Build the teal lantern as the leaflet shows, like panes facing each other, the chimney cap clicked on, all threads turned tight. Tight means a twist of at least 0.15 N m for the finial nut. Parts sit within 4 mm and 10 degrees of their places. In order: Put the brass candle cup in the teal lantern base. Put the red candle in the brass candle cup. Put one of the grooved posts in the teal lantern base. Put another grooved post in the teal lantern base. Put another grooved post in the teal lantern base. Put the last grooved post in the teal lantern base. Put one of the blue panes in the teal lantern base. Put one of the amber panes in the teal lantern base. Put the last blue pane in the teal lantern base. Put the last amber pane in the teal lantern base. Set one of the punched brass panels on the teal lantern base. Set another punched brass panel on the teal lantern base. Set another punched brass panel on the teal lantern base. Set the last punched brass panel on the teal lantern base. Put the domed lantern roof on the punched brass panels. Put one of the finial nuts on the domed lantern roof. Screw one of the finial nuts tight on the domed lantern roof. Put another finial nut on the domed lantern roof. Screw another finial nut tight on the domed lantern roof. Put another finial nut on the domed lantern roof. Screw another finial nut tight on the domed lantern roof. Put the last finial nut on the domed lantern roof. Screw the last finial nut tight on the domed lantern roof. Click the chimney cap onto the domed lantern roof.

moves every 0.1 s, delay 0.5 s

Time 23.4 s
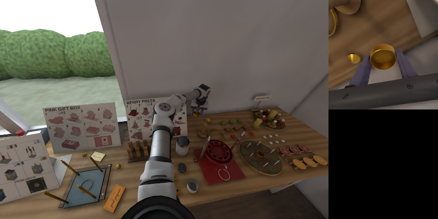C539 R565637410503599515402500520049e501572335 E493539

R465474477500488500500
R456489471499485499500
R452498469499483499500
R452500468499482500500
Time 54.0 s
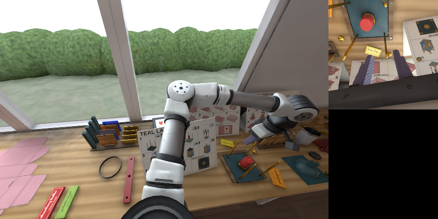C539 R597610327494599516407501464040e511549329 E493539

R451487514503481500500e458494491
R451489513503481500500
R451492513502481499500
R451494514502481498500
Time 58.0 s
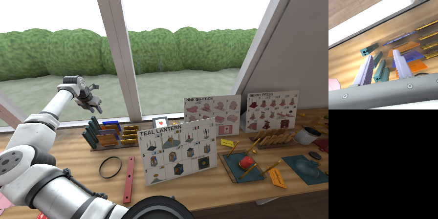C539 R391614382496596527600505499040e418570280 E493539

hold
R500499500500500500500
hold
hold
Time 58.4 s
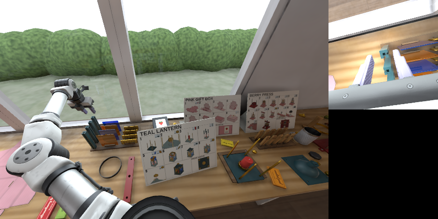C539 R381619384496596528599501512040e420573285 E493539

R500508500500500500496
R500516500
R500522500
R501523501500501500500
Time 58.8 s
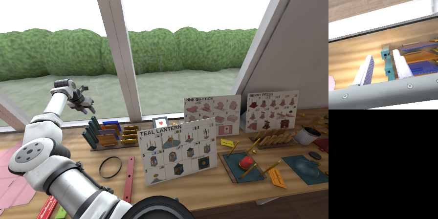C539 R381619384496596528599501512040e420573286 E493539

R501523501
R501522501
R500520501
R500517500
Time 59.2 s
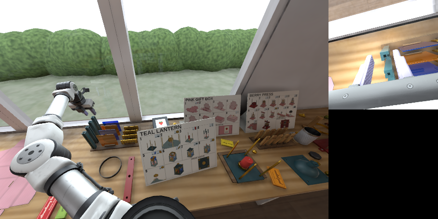C539 R381623384496596528599501512040e420574286 E493539

R500510500
R500504500
hold
R500500500500500500464
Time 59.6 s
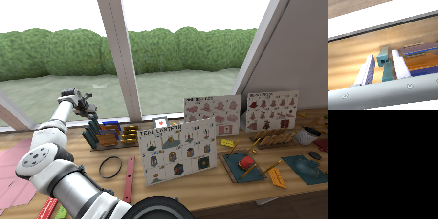C539 R381633385496596528599501511036e420580285 E493539

hold
hold
hold
hold
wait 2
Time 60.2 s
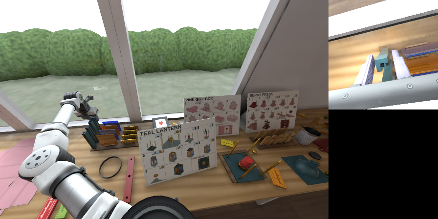C539 R381636385496596528599501511036e419582285 E493539

hold
hold
hold
R500488500
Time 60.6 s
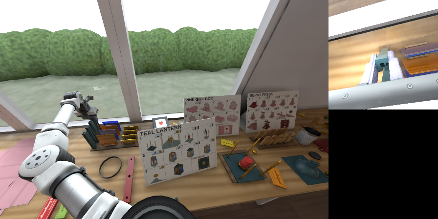C539 R382636385496596528599501511020e419582285 E493539

R500474500
R500458500
R501450500
R501445500
R502444500
R508444498
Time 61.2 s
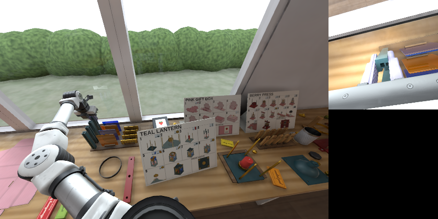C539 R382633385496596528599501511020e420581285 E493539

R517447497500501500500
R530456495500505500500
R541466493500509499500
R550477491500511499500e492494481
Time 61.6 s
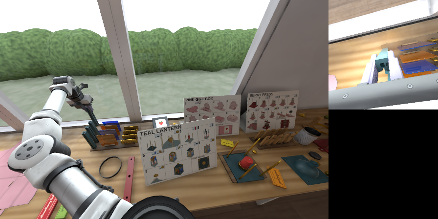C539 R382609385496596528599501512020e422568287 E493539

R554485490500511499500
R556489489499511500500
R556490489499510500500
R557490490500510499500
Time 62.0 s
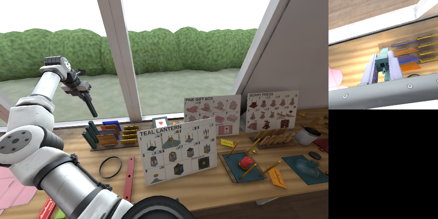C539 R391592383497596529600501507020e422560286 E493539

R557490490500510499500
R557490489499511499500
R557490489499511499500
R557490490500510499500
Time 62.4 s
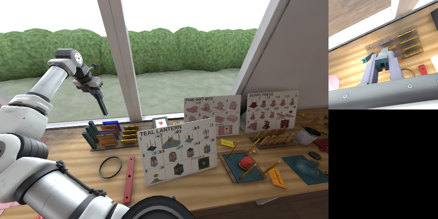C539 R413585379501596528600501491020e419558278 E493539

R557489490500510499500
R557489490500510499500
R557489489500510499500
R556490489500510500500
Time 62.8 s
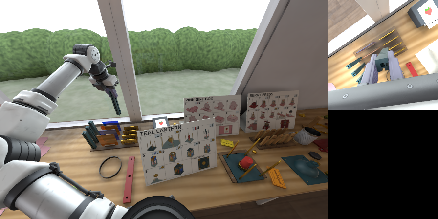C539 R439580374506596527597501475020e419554275 E493539

R556489489500511500500
R556489489499511499500
R557489489499510499500
R556490490500510500500
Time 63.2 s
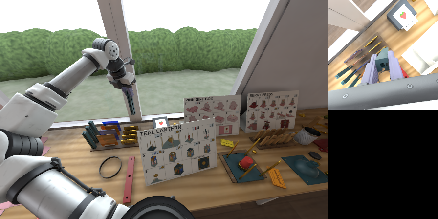C539 R463576370510596527593500462020e422551278 E493539

R556491489500510500500
R557492489500510499500
R557493489500510499500e521501530
R557496489500510499500e523508535
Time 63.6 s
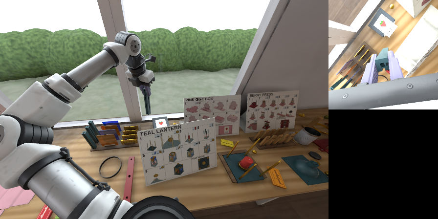C539 R483572366514596524587500450020e425548283 E493539

R557498489500510500500e526504532
R556499489500510500500
R557499488500510500500
R556499488500510499500e535500529
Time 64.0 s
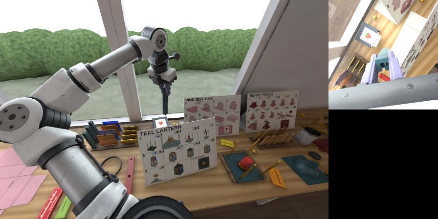C539 R510568361518596522577500437020e435544295 E493539

R556499489500510499500e538507532
R556500489500511499500e540504528
R557500488500511500500e542497522
R557500488500510500500
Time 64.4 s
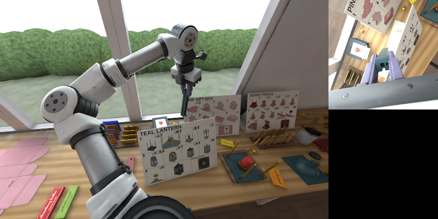C539 R530567357520596519569500427020e443544305 E493539

R557500489500510500500
R556502489500510499500e549509520
R556504488500510499500e550513519
R556509488500510499500e548510514
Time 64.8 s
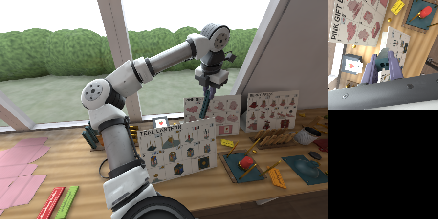C539 R557567352523596515555500417020e463543319 E493539

R555511489501510500500e546505508
R553516489501510500500
R552519490500510499500
R551522490500509499500
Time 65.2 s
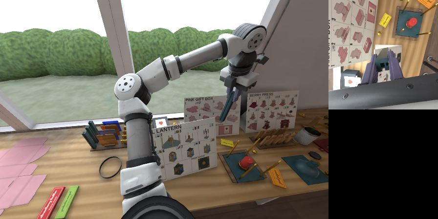C539 R578567348525596512544499410020e478543324 E493539

R551523490500509499500
R549524490500509500500
R545524491500508500500
R533521494501506499500
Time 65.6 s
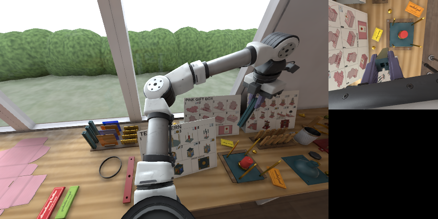C539 R600573344526596508531500405020e499547329 E493539

R521516497501505499500
R509509499500503499500
R503504500
hold
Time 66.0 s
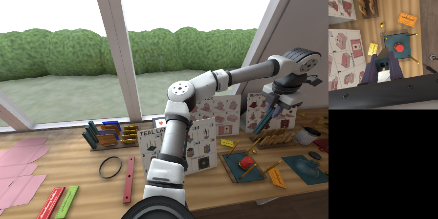C539 R621583339527596504518499402020e517551329 E493539

hold
R500503501
R501508503501501500500
R501510503
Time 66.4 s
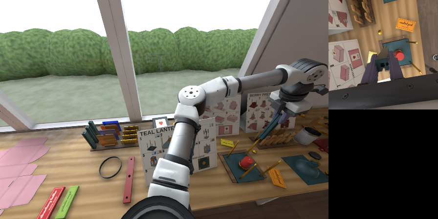C539 R629589338528596503512499401020e526555328 E493539

R501510501
R500506500
hold
hold
hold
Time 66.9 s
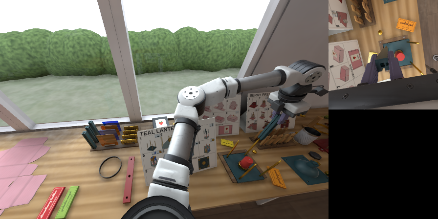C539 R630591339529596503511500401020e526556328 E493539

R500506500
R500513500
R500520500
R500524500
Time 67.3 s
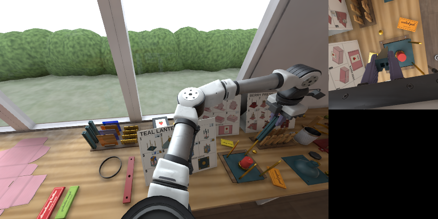C539 R630593339529596503511500401020e526557328 E493539

R500533500
R500540501
R500544501
R500545501
R500544501
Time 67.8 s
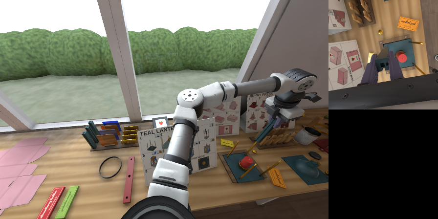C539 R630599339528596503511500401020e525561330 E493539

R500540501
R500531501
R500522501
R500515501
